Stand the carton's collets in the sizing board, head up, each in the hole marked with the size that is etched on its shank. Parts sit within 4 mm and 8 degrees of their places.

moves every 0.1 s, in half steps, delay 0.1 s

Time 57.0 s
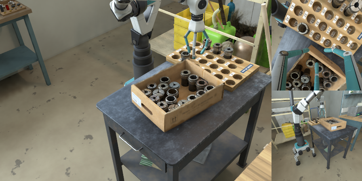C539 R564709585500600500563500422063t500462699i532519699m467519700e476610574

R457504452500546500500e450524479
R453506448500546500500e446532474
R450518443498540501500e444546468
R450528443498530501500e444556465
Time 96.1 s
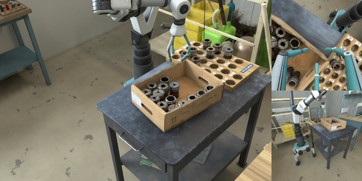C539 R538709575494600505571501570068t500460700i535520699m465520699e452622567

R484502370497494502500e486532486
R485508372497494502500e493528488
R488520385
R488530405
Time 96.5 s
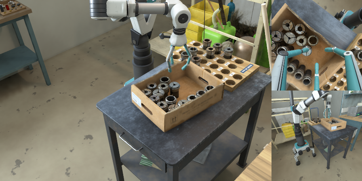C539 R535710553492600505569502573068t500460700i535520699m465520699e450627565

R493532439
R495526468
R498514491
R500504500499500498500
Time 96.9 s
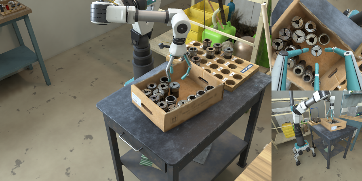C539 R534715544492600504569502573068t500460700i535520699m465520699e451630564

hold
hold
hold
hold
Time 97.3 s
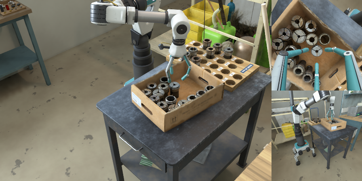C539 R534716544493600504569502573068t500460700i535520699m465520699e451630564

hold
hold
hold
hold
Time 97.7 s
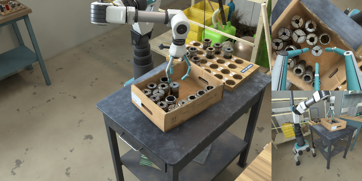C539 R534716544493600504569502573068t500460700i535520699m465520699e451630564

hold
R500500503
R500506503
R502518503
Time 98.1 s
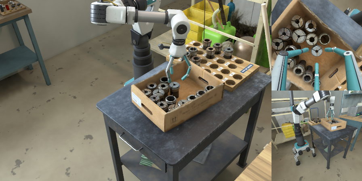C539 R534716544493600504569502573068t500460700i535520699m465520699e451631563

R502536503
R502552503498502501500e506538485
R500554503
R500550503500502500500
